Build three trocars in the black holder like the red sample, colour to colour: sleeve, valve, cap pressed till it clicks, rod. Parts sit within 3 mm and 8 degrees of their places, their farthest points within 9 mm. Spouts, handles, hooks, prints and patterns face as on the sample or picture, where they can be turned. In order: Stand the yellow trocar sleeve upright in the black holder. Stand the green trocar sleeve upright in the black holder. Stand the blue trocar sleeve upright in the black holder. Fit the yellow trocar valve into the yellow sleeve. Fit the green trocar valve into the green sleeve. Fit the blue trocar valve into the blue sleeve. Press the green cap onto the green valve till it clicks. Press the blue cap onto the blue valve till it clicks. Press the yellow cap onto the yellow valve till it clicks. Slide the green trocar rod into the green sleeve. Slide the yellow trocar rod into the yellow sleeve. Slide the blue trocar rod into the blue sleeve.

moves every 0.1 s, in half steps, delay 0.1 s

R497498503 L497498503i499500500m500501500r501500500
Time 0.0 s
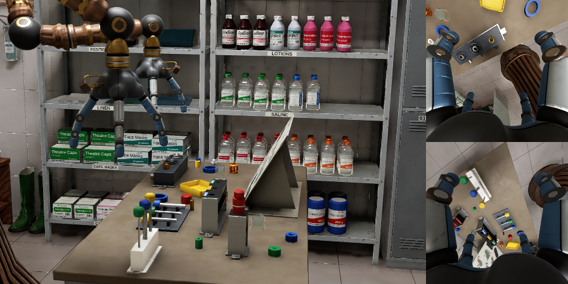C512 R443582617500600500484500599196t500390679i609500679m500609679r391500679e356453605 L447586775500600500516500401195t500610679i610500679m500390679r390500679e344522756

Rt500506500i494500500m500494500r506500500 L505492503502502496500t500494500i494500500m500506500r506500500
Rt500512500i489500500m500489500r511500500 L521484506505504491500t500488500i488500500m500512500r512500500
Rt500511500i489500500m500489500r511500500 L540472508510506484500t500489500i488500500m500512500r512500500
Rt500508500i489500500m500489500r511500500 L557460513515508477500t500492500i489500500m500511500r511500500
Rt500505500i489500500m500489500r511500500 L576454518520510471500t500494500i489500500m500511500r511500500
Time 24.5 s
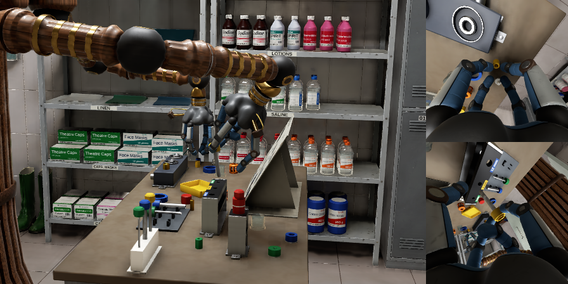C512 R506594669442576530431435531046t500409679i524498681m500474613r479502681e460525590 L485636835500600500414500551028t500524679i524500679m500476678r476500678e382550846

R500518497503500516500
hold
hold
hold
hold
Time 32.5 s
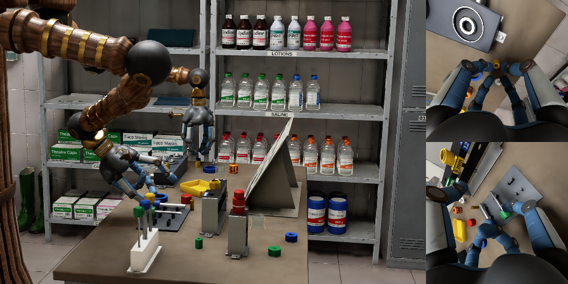C512 R455636678568573503428566519046t500409679i530500679m500474613r470500679e462533604 L485636835500600500414500551028t500524679i524500679m500476678r476500678e383550846

R499500498
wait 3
R497518500500502500500
R497538500500504500500
R499542498
R497534497
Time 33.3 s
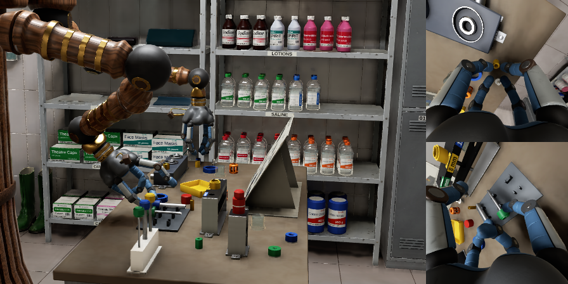C512 R455640678568573501428566520046t500409679i530500679m500474613r470500679e461536605 L485636835500600500414500551028t500524679i524500679m500476678r476500678e383550846

R499522498
R497510500e501502507
R496504498e502496506
hold
hold
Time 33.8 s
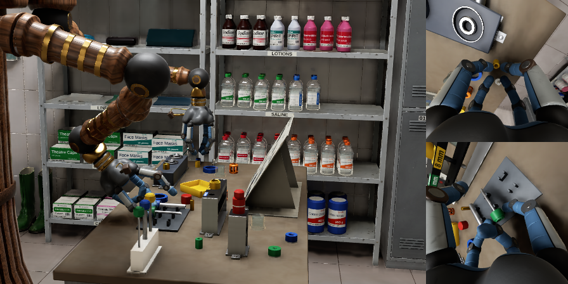C512 R455646678568573501428566521046t500409679i530500679m500474613r470500679e461540607 L485636835500600500414500551028t500524679i524500679m500476678r476500678e383550846

hold
R499498498i494500500r506500500
hold
Ri494500500r506500500
Ri494500500r506500500
Ri494500500r506500500
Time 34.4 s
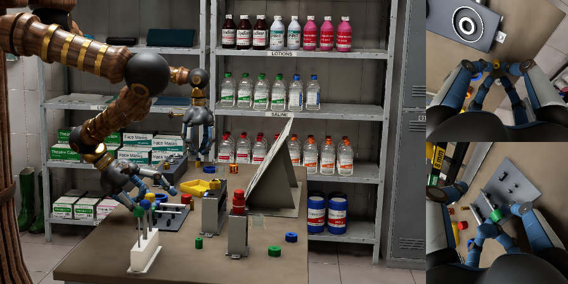C512 R455646678568573501428566520046t500409679i524500679m500474613r475500679e461540607 L485636835500600500414500551028t500524679i524500679m500476678r476500678e383550846

hold
Ri494501500r506499500
hold
Ri493502498r507500498
Ri489502495r511502495
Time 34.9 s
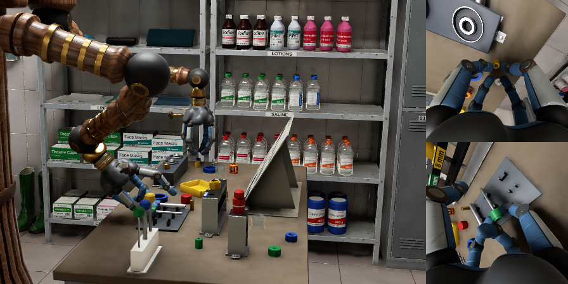C512 R455646678568573501428566520046t500409679i523499682m500474613r477499682e461539607 L485636835500600500414500551028t500524679i524500679m500476678r476500678e383550846

Ri487502494r513503494
hold
R499498498i494500496r508501496
R499486498i492500496r510502495
R499468498501502502500i490500495r513502494
R502442499505504509500i487500494
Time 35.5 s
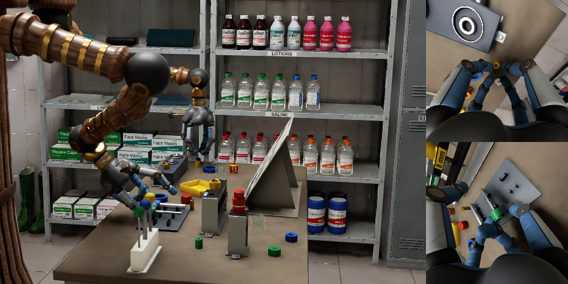C512 R455644678568573501428566520046t500409679i523500681m500474613r478500681e461539606 L485637835500600500414500551028t500524679i524500679m500476678r476500678e383550846

R504418499511508517500r512500494
R512404498516512526500r512498494
R523400499519514533500
R536400499523516538500e473402398
R547404500525518544500e464410395 Le507500499
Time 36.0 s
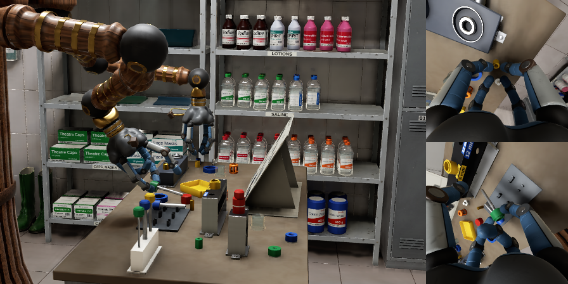C512 R458623678553585505419549534046t500409679i523500681m500474613r478500681e460521588 L485636835500600500414500551028t500524679i524500679m500476678r476500678e382550846

R558412502528520547500e452458394 Le507502499
R568420504531522547500e446532397
R579428502532522549500e454572424
R589438502532522552500e471562459
R596448504532524552500
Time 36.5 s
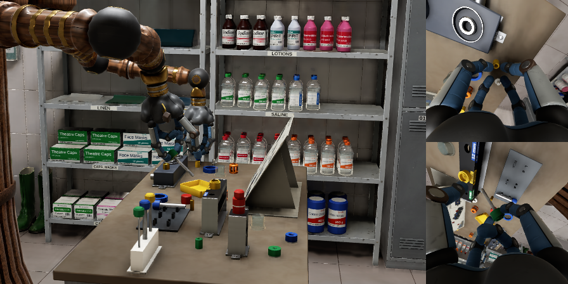C512 R473600680515597522418500557046t500409679i523500681m500474613r478499681e448517562 L485636835500600500414500551028t500524679i524500679m500476678r476500678e382550846

R598454506532524549500
R596468504530522546500
R595482505527520543500e518556547
R579510502524518539500e518554550
R558538502523518535500e511564548
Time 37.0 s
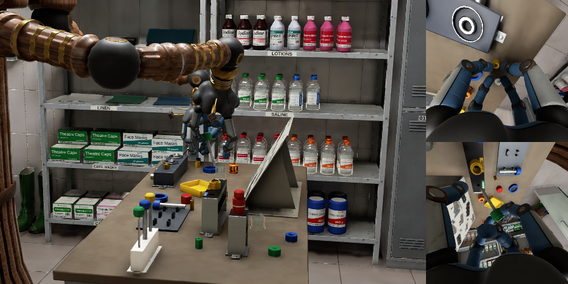C512 R499589682478585549443448564046t500409679i523500681m500474613r478499681e449531566 L485636835500600500414500551028t500524679i524500679m500476678r476500678e382550846

R531544500520516530500e502564537
R507534496515512524500
R497520497509508514500
hold
hold
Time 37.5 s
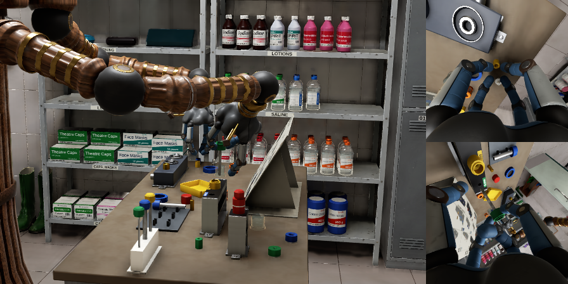C512 R508597683464567565468426559046t500409679i523500681m500474613r478499681e449545574 L485636835500600500414500551028t500524679i524500679m500476678r476500678e382550846

hold
R494510505499500496500
R489522512498500494500
R489522509
R494516502
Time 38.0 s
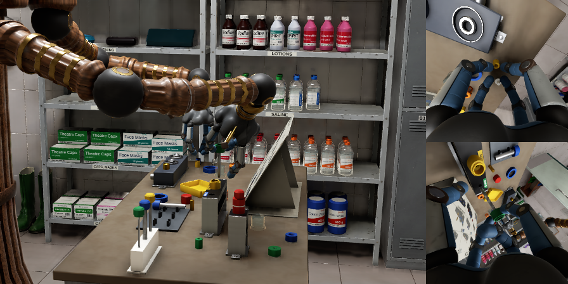C512 R507600685466569564467427560046t500409679i523500681m500474613r478499681e448546574 L485636835500600500414500551028t500524679i524500679m500476678r476500678e382550846

R497514497
R497512497
R497510497
R499508498e505500509
R497504500e506496508
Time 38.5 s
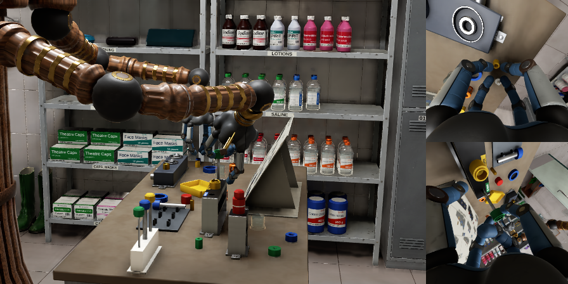C512 R506604685466569564467428560046t500409679i523500681m500474613r478499681e448549575 L485636835500600500414500551028t500524679i524500679m500476678r476500678e382550846

hold
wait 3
R497498497
hold
R497496497
hold
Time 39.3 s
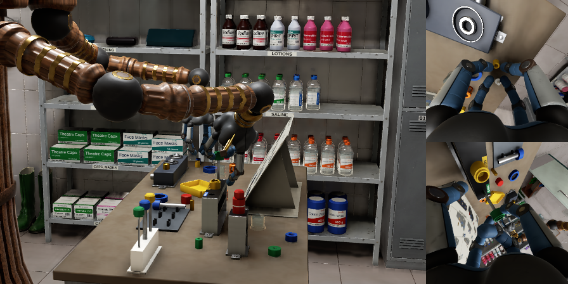C512 R506605685466569564467428560046t500409679i523500681m500474613r478499681e448548574 L485636835500600500414500551028t500524679i524500679m500476678r476500678e382550846

hold
hold
R497514497
R497528497
R497534500
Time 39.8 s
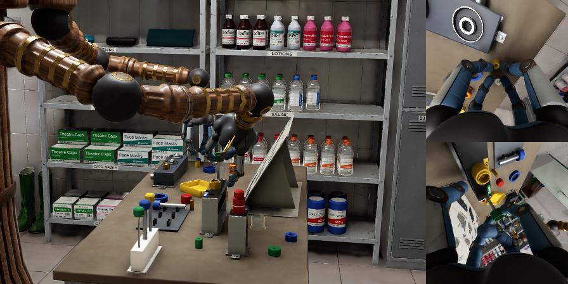C512 R506607685466569564467428560046t500409679i523500681m500474613r478499681e448549575 L485636835500600500414500551028t500524679i524500679m500476678r476500678e382550846

R497536500
R497536500e501512514
R496534498
R496528498
R496520498
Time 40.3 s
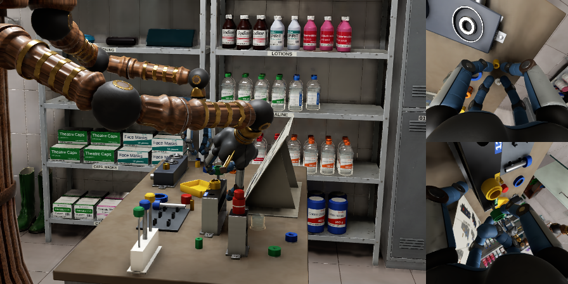C512 R506616685466569564467427560046t500409679i523500681m500474613r478499681e447553577 L485636835500600500414500551028t500524679i524500679m500476678r476500678e382550846

R499516498
R499516498
R496514498
R497512497
hold
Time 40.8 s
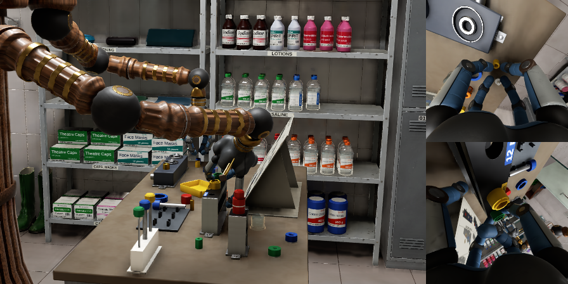C512 R506622685466569564467427560046t500409679i523500681m500474613r478499681e446556578 L485636835500600500414500551028t500524679i524500679m500476678r476500678e382550846

hold
hold
Ri505500500r494500500
Ri506500500
Rr494500500
Ri505500501r493500501
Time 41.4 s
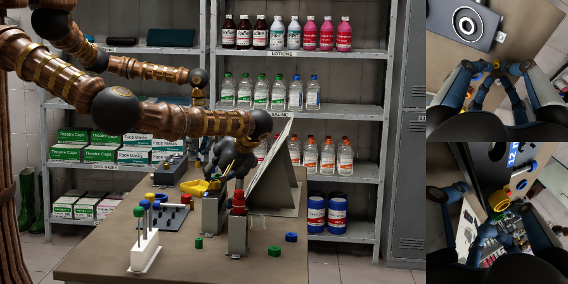C512 R506623685466569564467428560046t500409679i525502681m500474613r475500680e446557579 L485636835500600500414500551028t500524679i524500679m500476678r476500678e382550846

Ri503499502r494499501
Ri499499501r496499502
Ri499499499r501500499
R497498500i500499498
Ri504499499r502500498
Ri506499500
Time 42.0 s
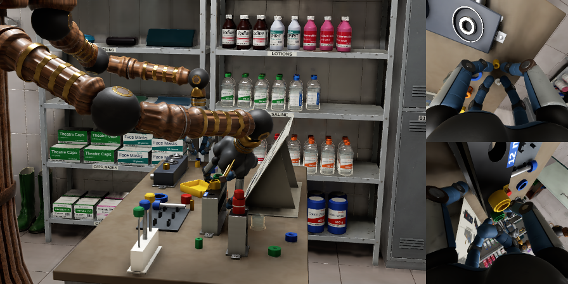C512 R506623685466569564467428560046t500409679i529501682m500474613r469500681e446557579 L485636835500600500414500551028t500524679i524500679m500476678r476500678e382550846

Ri501500498r500500499
Ri498500498
R497496497
R497482497
R499464498e509480498
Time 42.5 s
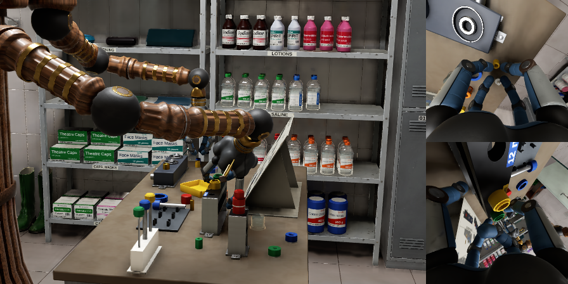C512 R506622685466569564467428560046t500409679i530500679m500474613r471500679e446557579 L485636835500600500414500551028t500524679i524500679m500476678r476500678e382550846

R503440500e514468499
R503422503e516462497
R491412508496496495500e514454491
R470416514493492488500e510450484
R437446518485488479500e504448473
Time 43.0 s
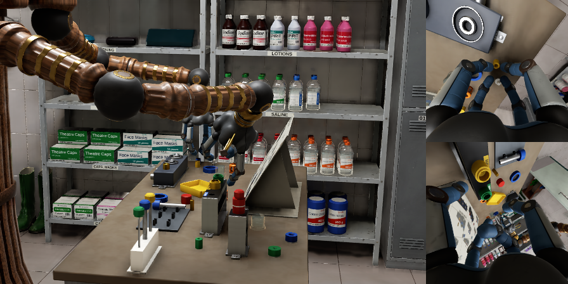C512 R506603686468571562463430561046t500409679i530500679m500474613r471500679e449548575 L485636835500600500414500551028t500524679i524500679m500476678r476500678e382550846

R409482518478482469500e502446470
R399508518473476460500e505440478
R399522515468472454500
R400532517464470449500
R403542517460468445500
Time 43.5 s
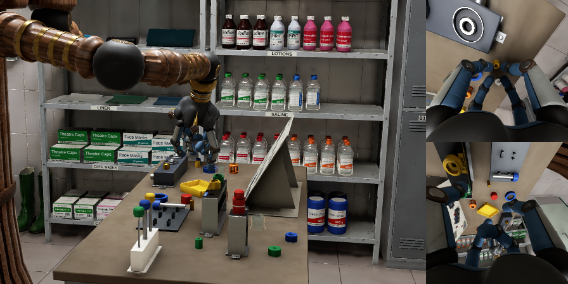C512 R482604691488593536431467564046t500409679i530500679m500474613r471500679e450531568 L485636835500600500414500551028t500524679i524500679m500476678r476500678e382550846

R408552513459468443500
R415562513459468443500
R426574511460468445500
R442582508461470446500e533550641
R461582506465472451500e518570635
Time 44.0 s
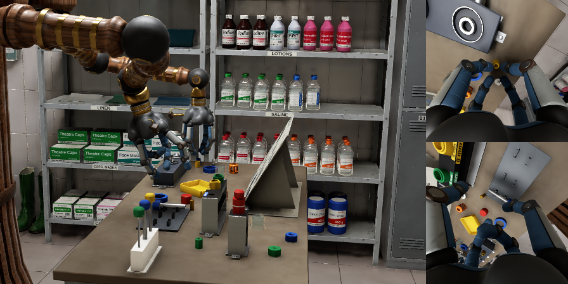C512 R461621693535594502413531539046t500409679i530500679m500474613r471500679e461519593 L485636835500600500414500551028t500524679i524500679m500476678r476500678e382550846

R474576503469476456500
R487556500474480462500
R492536499479484471500
R496518498486492483500
R497506497495498494500
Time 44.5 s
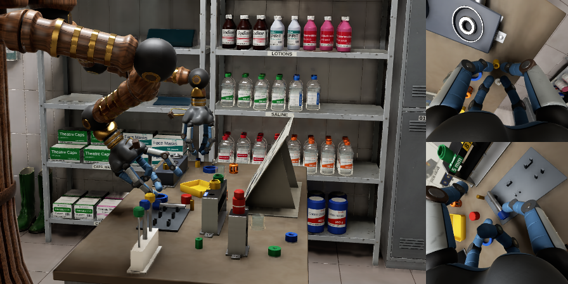C512 R457636694565576492425565512046t500409679i530500679m500474613r471500679e463532624 L485636835500600500414500551028t500524679i524500679m500476678r476500678e383550846

hold
hold
hold
hold
R498500501
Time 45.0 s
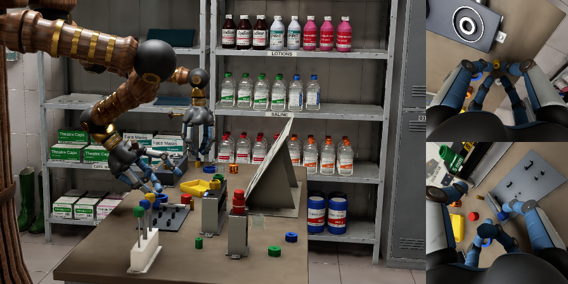C512 R457636694567574491427567510046t500409679i530500679m500474613r471500679e463533627 L485636835500600500414500551028t500524679i524500679m500476678r476500678e383550846

hold
hold
hold
R497518497
R497536497
R497540497
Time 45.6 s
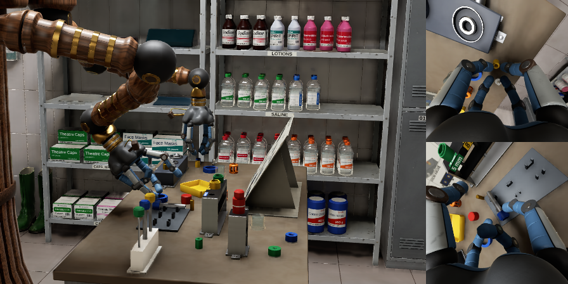C512 R457637694567574491427567510046t500409679i530500679m500474613r471500679e463534627 L485636835500600500414500551028t500524679i524500679m500476678r476500678e383550846

R499534498
R497522500
R496512498
hold
hold
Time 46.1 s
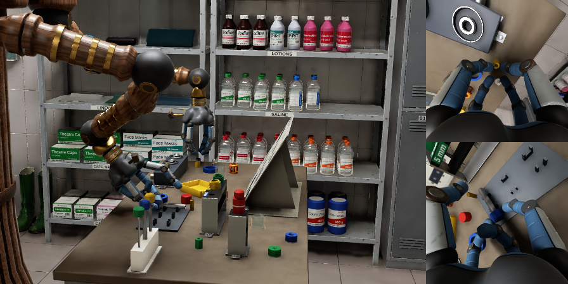C512 R457646694567574491427567510046t500409679i530500679m500474613r471500679e462540628 L485636835500600500414500551028t500524679i524500679m500476678r476500678e383550846

hold
Ri494500500r506500500
hold
R499498498500502500500i494500500r506500500
Ri494500500r506500500
Ri494500500r506500500
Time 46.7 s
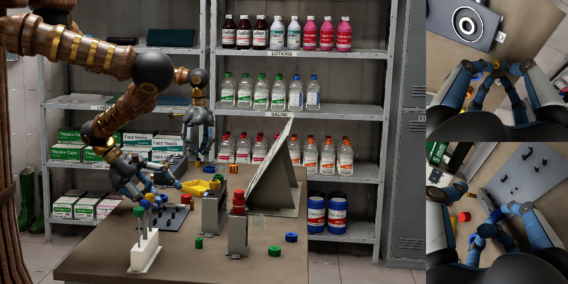C512 R457646694566574490427567510046t500409679i525500679m500474613r476500680e462540628 L485636835500600500414500551028t500524679i524500679m500476678r476500678e383550846

hold
Ri494500500r506500499
Ri493501499r508501498
Ri491501497r510501496
Ri487502494r513502494
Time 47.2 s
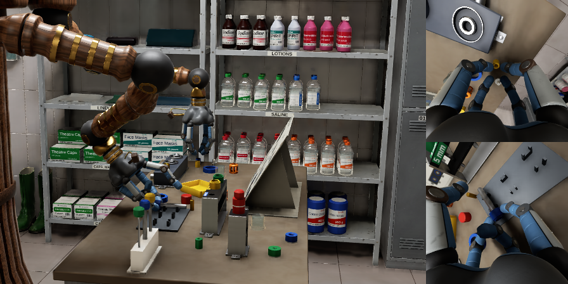C512 R457646694566574490427567511046t500409679i524499682m500474613r477499682e462540628 L485636835500600500414500551028t500524679i524500679m500476678r476500678e383550846

hold
hold
R496486498r506500496
R497468497501500502500r508500496
R502442496502500509500r511500494e511454476
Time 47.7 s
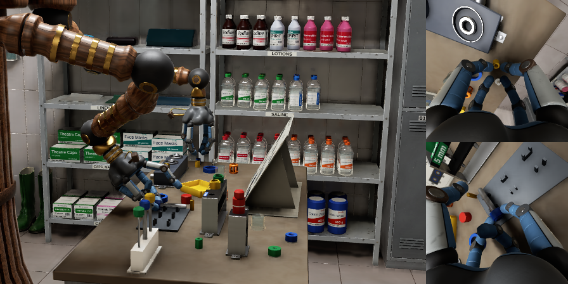C512 R457645694566574490427567510046t500409679i523501682m500474613r478500681e462539628 L485637835500600500414500551028t500524679i524500679m500476678r476500678e383550846

R503420495505502516500e515432455
R510408490507504525500r513500494
R520404484508504532500
R531404475509506536500
R537408467512506540500
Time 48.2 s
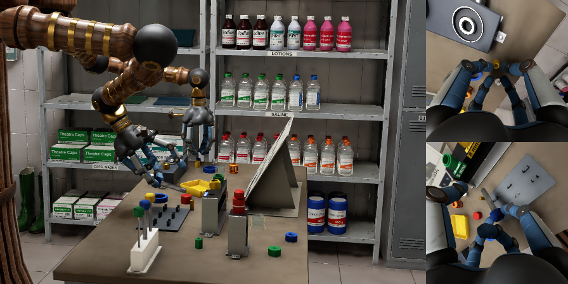C512 R459624692551585493416552515046t500409679i523502682m500474613r477499681e464521611 L485636835500600500414500551028t500524679i524500679m500476678r476500678e382550846

R547414459514506545500
R556422454514506548500
R563430448515508550500
R568438444516508551500
R571448442516508551500
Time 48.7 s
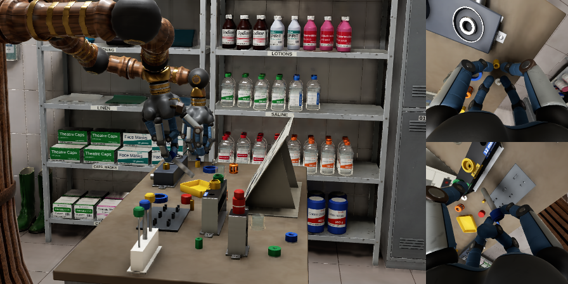C512 R470604683516599501404515523046t500409679i523503682m500474613r477499681e457507579 L485636835500600500414500551028t500524679i524500679m500476678r476500678e382550846

R574456439515508550500
R573464438516506549500e494536489 Le506504498
R572470439515506547500e506534513
R568480441511506542500e514536530
R564492442509506536500e519536542
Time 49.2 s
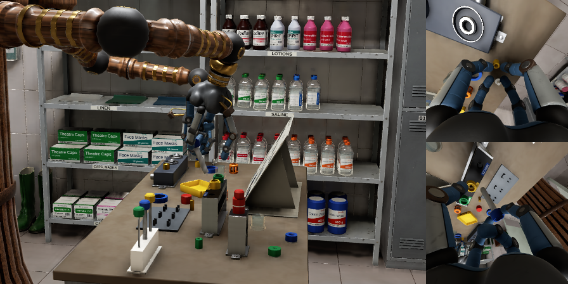C512 R491591665464592518413461528046t500409679i523503682m500474613r477499681e452515570 L485636835500600500414500551028t500524679i524500679m500476678r476500678e382550846

R556510449507504533500e520542553
R545528460507504531500e524544568
R527544473507504531500e521552573
R510540487506502526500e519546570
R499528496503500516500
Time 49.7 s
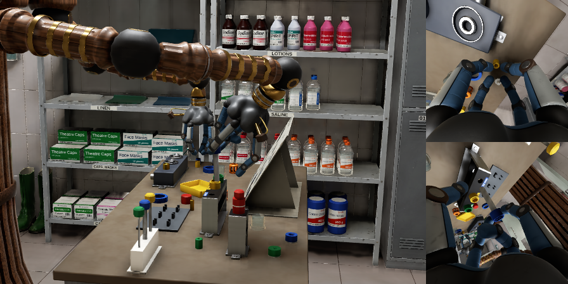C512 R504594654438573529432431527046t500409679i523502682m500474613r477499681e457527583 L485636835500600500414500551028t500524679i524500679m500476678r476500678e382550846

R496512498499500506500
R495502497498500501500
hold
hold
R488510504502500496500
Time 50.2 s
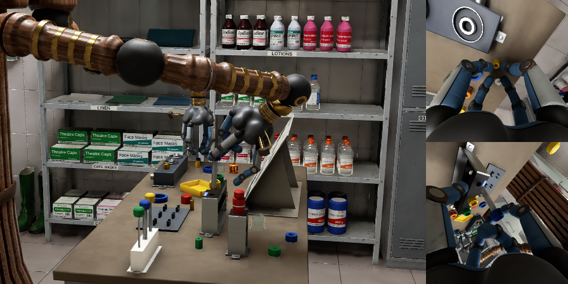C512 R504598653432567530438426526046t500409679i523502682m500474613r477499681e459531589 L485636835500600500414500551028t500524679i524500679m500476678r476500678e382551846

R479520506502500493500
R484522503
R492516499502500499500
R497514500
R499510498
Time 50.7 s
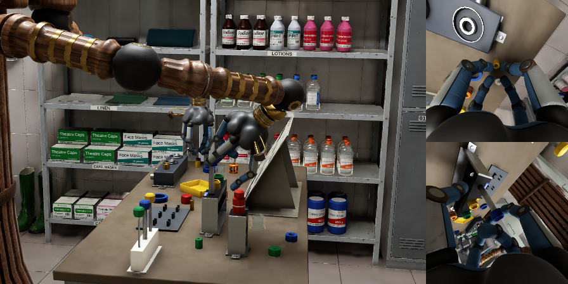C512 R502602654434568531436427525046t500409679i523502682m500474613r477499681e457533585 L485636835500600500414500551028t500524679i524500679m500476678r476500678e382551846

R497510497
R496510498
R496508498
hold
hold
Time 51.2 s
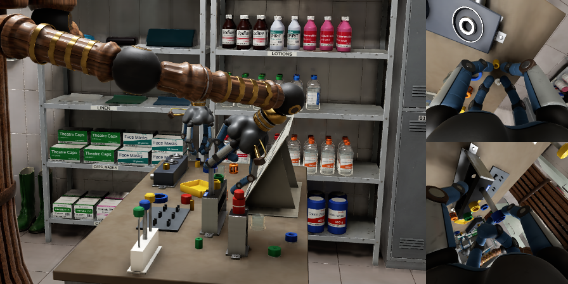C512 R502604654434568531436427525046t500409679i523506682m500474613r478502681e457535586 L485636835500600500414500551028t500524679i524500679m500476678r476500678e382551846

hold
R496494498
R494484499e503488503
Re504488505
R496494498
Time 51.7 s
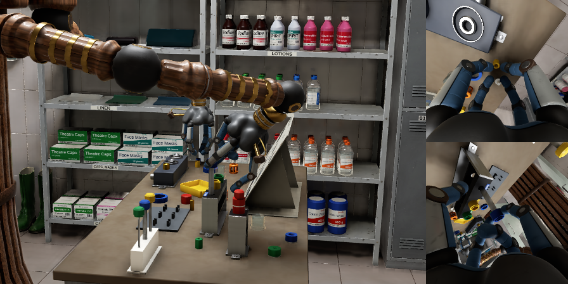C512 R502603654434568531436427525046t500409679i523503682m500474613r478499681e457534586 L485637835500600500414500551028t500524679i524500679m500476678r476500678e382551846

hold
hold
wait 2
R497496497
hold
hold
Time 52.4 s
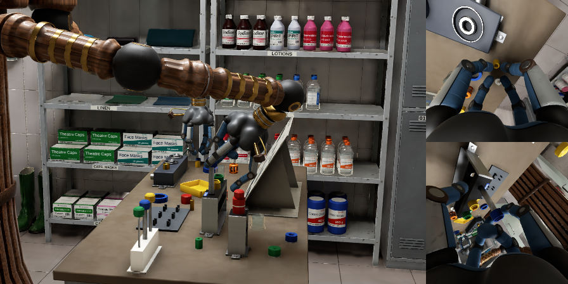C512 R502603654434568531436427525046t500409679i523503682m500474613r478499681e457533585 L485636835500600500414500551028t500524679i524500679m500476678r476500678e382551846

hold
R499500498
hold
R499504498
R497508497
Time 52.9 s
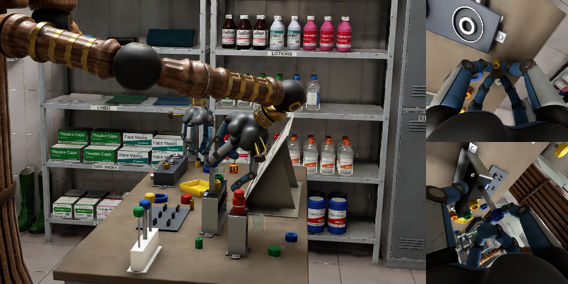C512 R502603654434568531436427525046t500409679i523503682m500474613r478499681e457533585 L485636835500600500414500551028t500524679i524500679m500476678r476500678e382551846

R496510498
R496510498
hold
hold
hold
R496494498
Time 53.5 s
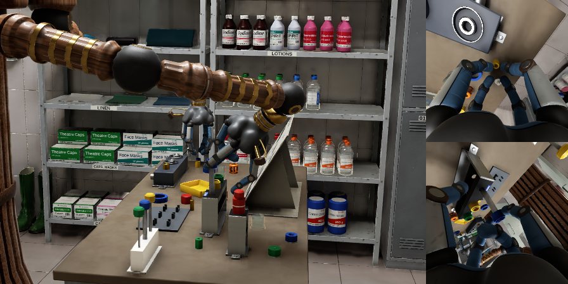C512 R502604654434568531436427525046t500409679i523506682m500474613r478502681e457534586 L485636835500600500414500551028t500524679i524500679m500476678r476500678e382551846

R496486498
R496488498
hold
hold
hold
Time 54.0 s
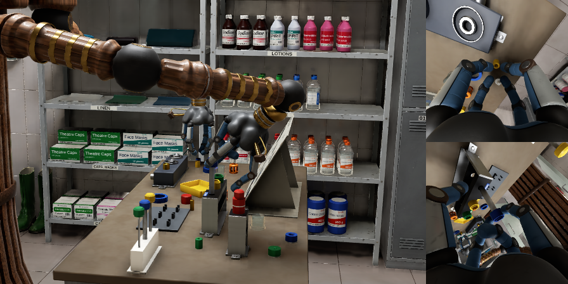C512 R502603654434568531436427525046t500409679i523503682m500474613r478499681e457533585 L485636835500600500414500551028t500524679i524500679m500476678r476500678e382551846

R496498501
R493500501
R493504501
R496508498
R496510498
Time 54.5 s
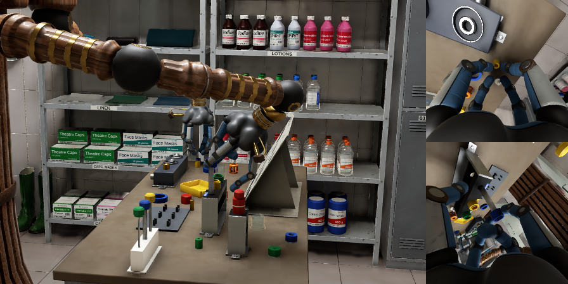C512 R502603655434568531436427525046t500409679i523503682m500474613r478499681e457534585 L485636835500600500414500551028t500524679i524500679m500476678r476500678e382551846

R497508497
R497508497
hold
hold
hold
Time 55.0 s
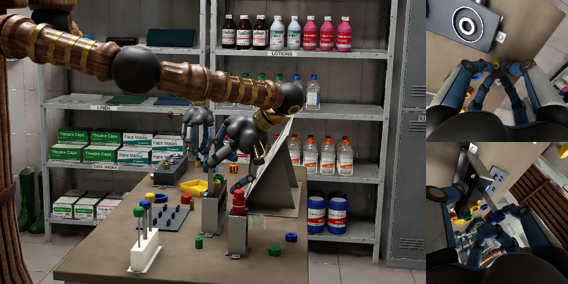C512 R502604654434568531436427525046t500409679i523506682m500474613r478502681e457535586 L485636835500600500414500551028t500524679i524500679m500476678r476500678e382551846

R494492499
R494484499e501488502
R497486500
hold
R496498498
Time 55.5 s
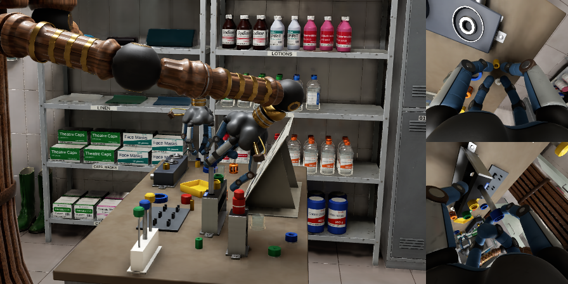C512 R502602655434569531436427525046t500409679i523503682m500474613r478499681e457533585 L485636835500600500414500551028t500524679i524500679m500476678r476500678e382551846

hold
hold
R497498497
R498500494
R498504494
R497508497
